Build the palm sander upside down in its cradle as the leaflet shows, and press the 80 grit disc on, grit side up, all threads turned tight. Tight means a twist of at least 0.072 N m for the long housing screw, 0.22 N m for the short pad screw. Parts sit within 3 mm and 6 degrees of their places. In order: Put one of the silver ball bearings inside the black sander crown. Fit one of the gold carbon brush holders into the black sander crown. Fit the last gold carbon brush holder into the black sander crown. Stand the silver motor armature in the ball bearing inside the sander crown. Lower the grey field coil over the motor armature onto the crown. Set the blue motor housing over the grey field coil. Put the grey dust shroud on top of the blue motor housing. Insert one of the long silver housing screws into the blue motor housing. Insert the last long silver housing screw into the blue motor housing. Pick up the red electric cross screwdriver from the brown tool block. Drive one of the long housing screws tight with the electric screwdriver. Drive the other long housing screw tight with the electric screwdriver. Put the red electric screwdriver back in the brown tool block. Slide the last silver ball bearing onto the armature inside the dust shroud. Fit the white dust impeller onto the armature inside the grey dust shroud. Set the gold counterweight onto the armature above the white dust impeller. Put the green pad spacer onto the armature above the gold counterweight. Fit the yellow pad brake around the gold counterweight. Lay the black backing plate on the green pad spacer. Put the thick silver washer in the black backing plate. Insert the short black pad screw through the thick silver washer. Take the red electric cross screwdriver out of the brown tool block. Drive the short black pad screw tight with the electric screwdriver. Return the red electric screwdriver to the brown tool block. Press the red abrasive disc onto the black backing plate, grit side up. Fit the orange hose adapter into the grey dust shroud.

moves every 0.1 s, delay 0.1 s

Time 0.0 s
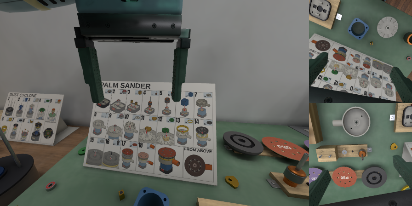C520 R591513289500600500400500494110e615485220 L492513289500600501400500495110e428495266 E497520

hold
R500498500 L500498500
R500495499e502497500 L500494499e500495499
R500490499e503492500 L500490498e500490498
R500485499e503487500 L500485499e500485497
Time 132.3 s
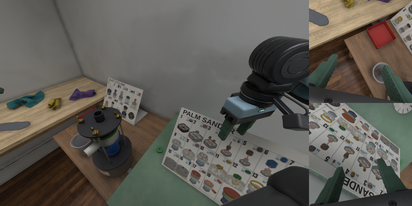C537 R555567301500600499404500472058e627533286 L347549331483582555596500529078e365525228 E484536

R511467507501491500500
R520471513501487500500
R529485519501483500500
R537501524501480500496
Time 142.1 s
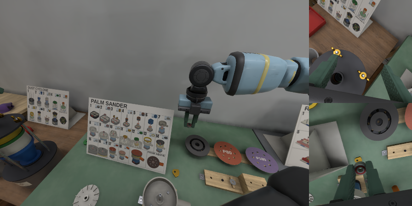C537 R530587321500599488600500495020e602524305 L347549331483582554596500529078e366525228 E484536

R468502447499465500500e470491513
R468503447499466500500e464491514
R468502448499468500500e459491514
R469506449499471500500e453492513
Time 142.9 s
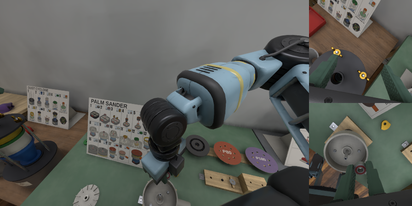C537 R505594278510599492566500575020e564521316 L347550331483582554596500529078e366525228 E484536

R494528491e483513505
R498517497e492507502
Re498501500
R500500500500500500500
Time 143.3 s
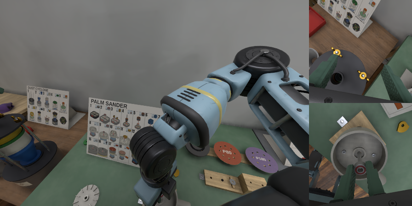C537 R502604273510599492563500578020e559525316 L347549331483582554596500529078e366525228 E484536

hold
hold
R500502501
R500504500
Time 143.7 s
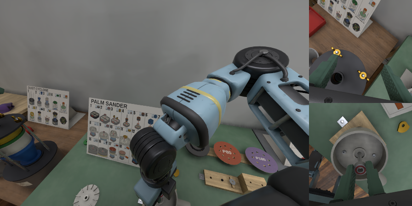C537 R502604274510599492563500578020e559525317 L347550332483582554596500529078e366525228 E484536

R500505500
R500505500
R500505500
R500505500
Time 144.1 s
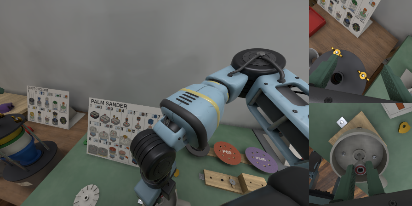C537 R502606274510599492563500578020e558526317 L347550332483582555596500529078e366525228 E484536

R500505500
R500505500
R500505500
R500505500
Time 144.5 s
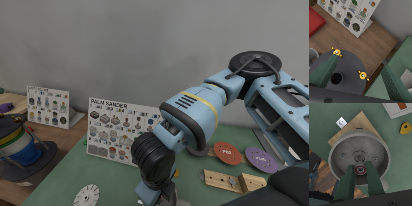C537 R502609274510599492563500578020e558528317 L347550331483582555596500529078e366525228 E484536

R500505500
R500505500
R500505500
R500505500
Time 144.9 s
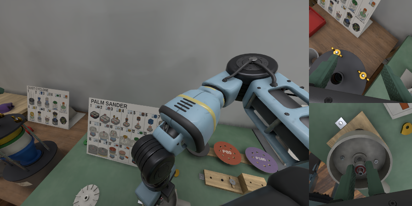C537 R502611274510599492563500578020e557530318 L347550331483582555596500529078e366525228 E484536

R500505500
R500505500
R500505500
R500505500
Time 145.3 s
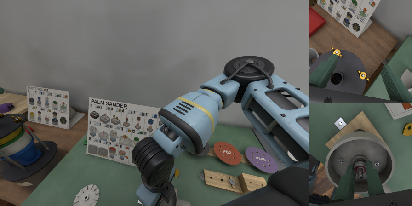C537 R502613274510599492563500578020e557531318 L347550331483582555596500529078e366525228 E484536

R500505500
R500505500
R500505501
R500505501
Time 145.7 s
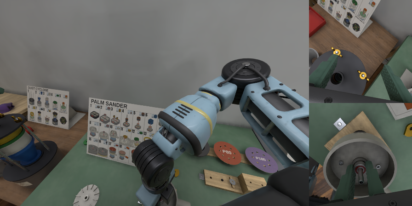C537 R502615274510599492563500578020e556533318 L347550331483582555596500529078e366525228 E484536

hold
R500500500
hold
hold
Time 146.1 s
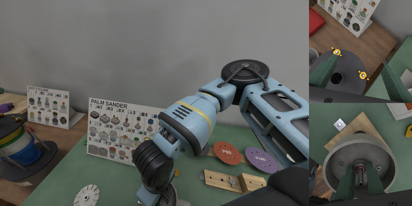C537 R502616274510599492563500578020e556533318 L347550332483582554596500529078e365525228 E484536

hold
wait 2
R500500500500500500510 L501500499
L509500495
R500498500 L519503489499500500494
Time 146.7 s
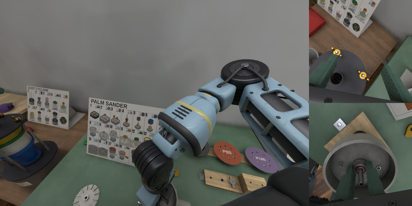C537 R502616274510599492563500578028e556533318 L347550331483582555596500529078e365525227 E484536

R500488500 L532511481497500499500
R501476501 L541521475494500498493
R505468505500503500500 L545526472493500498500
R510465511500507501500 L547529471492500498492
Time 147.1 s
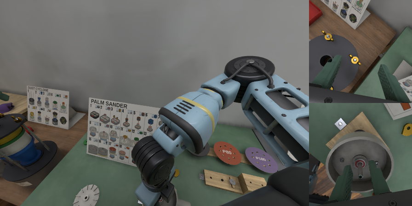C537 R502608274509599492563500577030e560527317 L362556323485585550596501529065e362528220 E484536

R521469523501512501500e545482492 L548531471491500497500e498502492
R531477534502516501500e558488489 L547531471490500497491
R537486541502520502500e565498485 L547530471489500497500
R540493545502523502500e565505481 L548531471489500496491
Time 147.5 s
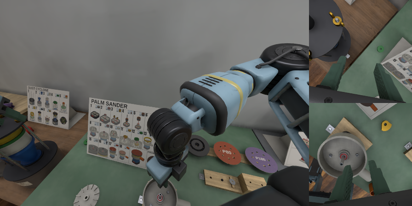C537 R512596286506600492578500563030e584523313 L383569310488592538596501529048e362529218 E484536

R541495547503524501500e559508478 L548530470489500496500
R541496547504524501500e552510476 L547530470489500497492
R542496547504524501500e545511475 L547531470489499497500
R542497548504523500500e537511477 L547531471490499496500
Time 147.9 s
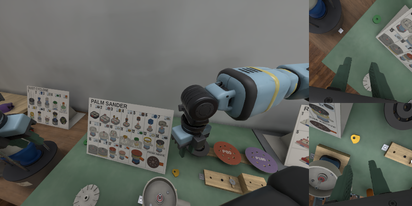C537 R531594307501600495595501531030e608527303 L404583297492597523596501529031e363529223 E484536

R541499547503520500500e528509480 L544534473490500496500
R538503545503516500500 L540539474490500497500
R529510534502510499500 L535544478491500497500
R518516520 L529549482492500497500
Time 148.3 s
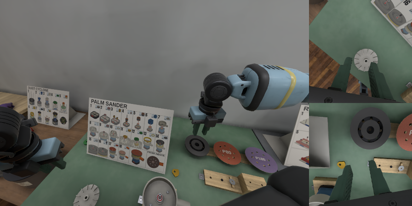C537 R548595327499600499600501503030e618532296 L423599286497600509595500530031e366533234 E484536

R507511509 L521553486494500498500e508522523
R502504503501500500500 L514553490496500498500e509523520
L507544495498500499500
L503532498
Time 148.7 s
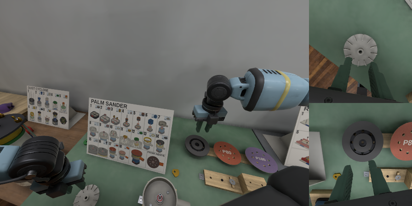C537 R551599331500600500600500502030e619533295 L431622280500600500595500530031e369543243 E484536

L501516499
hold
hold
hold
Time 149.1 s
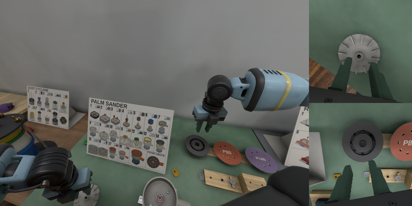C537 R551599331500600500600500502030e619533295 L432628280500600500595500530031e370545243 E484536

hold
L499507500
L499515499
L499520499
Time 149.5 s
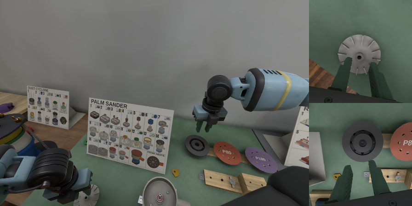C537 R551599331500600500600500502030e619533296 L431631280500600500595500530031e370547244 E484536

L499520499
L499517499
L500513500500500500469e502504503
L500507500
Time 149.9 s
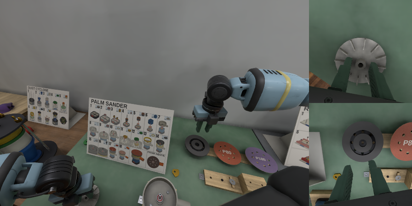C537 R551599331500600500600500502030e619533296 L431638279500600500595500530030e371551245 E484536

L500502500
hold
hold
hold
L506489503
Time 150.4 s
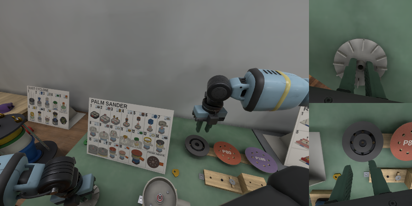C537 R551599331500600500600500502030e619533296 L431639280500600500595500530016e371551245 E484536

L514478508
L527471515500501500500
R500500500 L539470521e525485532
L545469524500502500500e533483537
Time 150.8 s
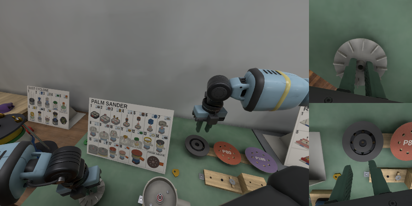C537 R551599331500600500600500502030e619533296 L442628286500600500596500529016e377546254 E484536

L547470523500502500500e536485535
L548470518500502500500e537486531
L549469513500502500500e537485527
L550469504500502499500e537484523
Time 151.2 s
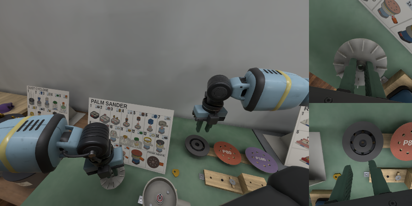C537 R551598331500600500600500502030e619533296 L463614294500600500597501526016e394539268 E484536

L550469495500502499500
L548469485500502500500
L546470478500502500500
L545474473500502500500
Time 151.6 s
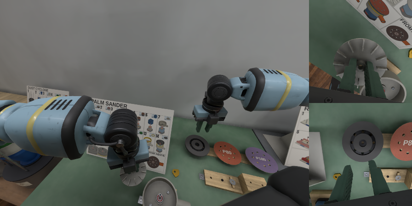C537 R551598330500600500600500502030e619533295 L484600288500600500597500523016e410531276 E484536

L543480471500502500500
L536494474
L529507479500501499500
L518518487
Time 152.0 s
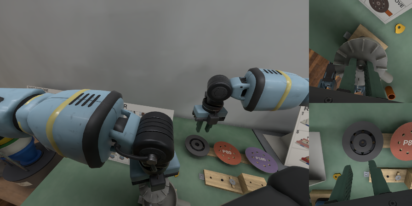C537 R551598330500600500600500502030e619533296 L501597277500600500598500521016e425529280 E484536

L508522493
L503515497
hold
hold
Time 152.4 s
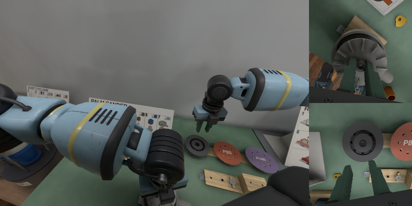C537 R551598330500600500600500502030e619533295 L503603275500600500598500521016e428532281 E484536

hold
L499501500500501500500
L498502499500502500500
L498504498
L499505498500501500500
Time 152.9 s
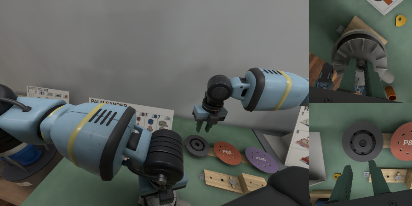C537 R551598330500600500600500502030e619533295 L503604275500600500598500519016e427532281 E484536

L500505499
L500505500
L500505500
L500505500
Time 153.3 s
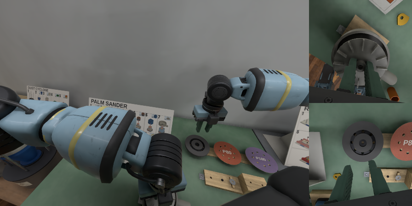C537 R551598330500600500600500502030e619533295 L502606275500600500598500518016e427534281 E484536

L500505500
L500506500
L500506500
L500505500
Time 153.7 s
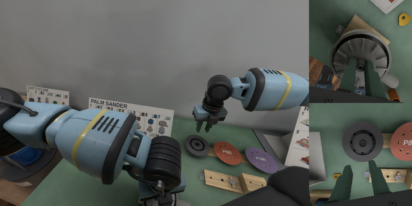C537 R551598330500600500600500502030e619533295 L503609274500600500598500518016e428535281 E484536

L500505500
L500505500
L500505500
L500505500
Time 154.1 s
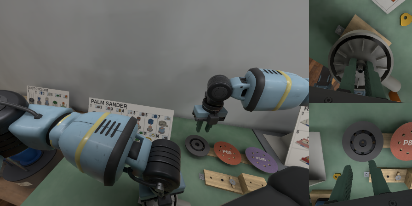C537 R551598330500600500600500502030e619533295 L503611274500600500598500518016e428536282 E484536

L500505500e503499500
L500505500
L500504500
hold
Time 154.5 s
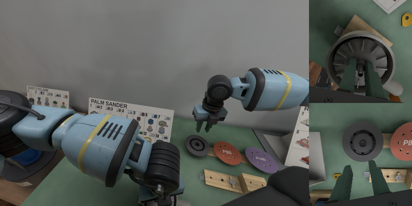C537 R551598330500600500600500502030e619533295 L502613275500600500598500518016e429536282 E484536

hold
L500501500
L500500500500500500510
hold
hold
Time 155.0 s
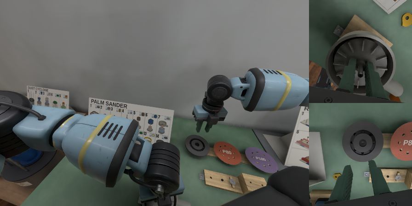C537 R551598330500600500600500502030e619533295 L502613275500600500598500518026e429536282 E484536

hold
R499500499500500500503 L500498500
R492501492500501500500 L499487500
R483505484500504500506 L497475501
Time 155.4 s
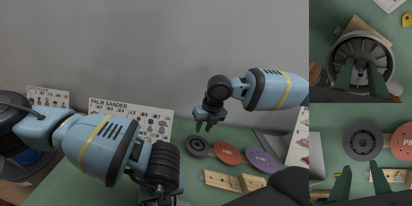C537 R550599329500600500600500501033e618533296 L502611274500600500598500518026e428535281 E484536

R473517476500508500500 L489467505
R466529469500511500508e479501519 L479466510
R463536466500513500500e470503524 L464473516
R462537466500514500500e466507526 L452483520
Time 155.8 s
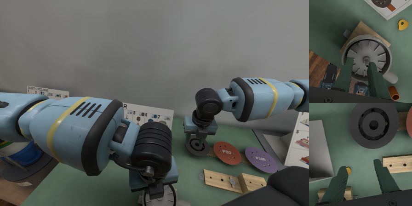C537 R536609316500600500599500486047e609534304 L493597279500600500598500518026e417528278 E484536

R464538467500514500500e462513526 L446491523
R468538471500513501500e461515523 L445494524
R478536479500508501500e469518517 L444497524
R488528489500504501500e482518509 L445496524
